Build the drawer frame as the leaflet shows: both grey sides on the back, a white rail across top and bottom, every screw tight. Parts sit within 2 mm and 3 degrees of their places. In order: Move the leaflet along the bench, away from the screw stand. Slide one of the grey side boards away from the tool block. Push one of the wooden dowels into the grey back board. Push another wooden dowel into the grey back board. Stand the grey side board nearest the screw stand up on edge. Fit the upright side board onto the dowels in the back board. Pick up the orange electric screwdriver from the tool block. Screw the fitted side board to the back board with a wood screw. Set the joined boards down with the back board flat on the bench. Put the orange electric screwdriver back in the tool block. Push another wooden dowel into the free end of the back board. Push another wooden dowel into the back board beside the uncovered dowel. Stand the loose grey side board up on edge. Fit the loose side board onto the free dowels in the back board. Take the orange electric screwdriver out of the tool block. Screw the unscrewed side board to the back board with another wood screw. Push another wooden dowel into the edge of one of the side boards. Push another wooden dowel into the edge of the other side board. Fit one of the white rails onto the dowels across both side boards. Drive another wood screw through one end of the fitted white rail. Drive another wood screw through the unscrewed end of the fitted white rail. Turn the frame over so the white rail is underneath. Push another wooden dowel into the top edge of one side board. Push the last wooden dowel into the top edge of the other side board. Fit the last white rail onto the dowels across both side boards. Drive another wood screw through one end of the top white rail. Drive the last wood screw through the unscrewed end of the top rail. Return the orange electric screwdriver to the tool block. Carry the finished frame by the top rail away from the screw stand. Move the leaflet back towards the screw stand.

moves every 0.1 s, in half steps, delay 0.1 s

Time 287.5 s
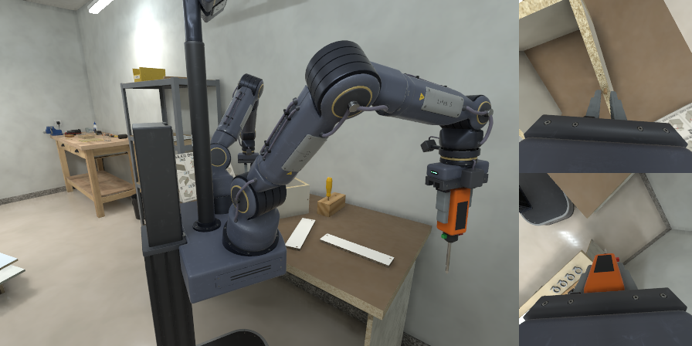C516 R610568384508600498598492521042e533496356 L487605589501600500400501500016e492491534

hold
hold
L498502500
L498512500
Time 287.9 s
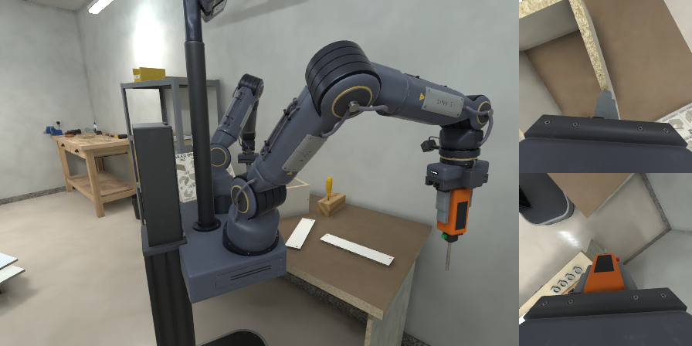C516 R610568384508600498598492521042e533496356 L487605589501600500400501501000e493491534

L498524500
L498530500
L498538498
L498546498e518526520
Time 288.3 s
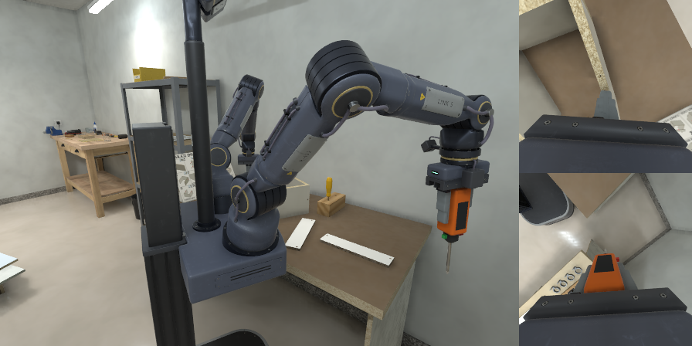C516 R610568383508600498598492521042e533496356 L487607589501600501400501500000e493492535

L497548497e518526520
L497544497
hold
hold
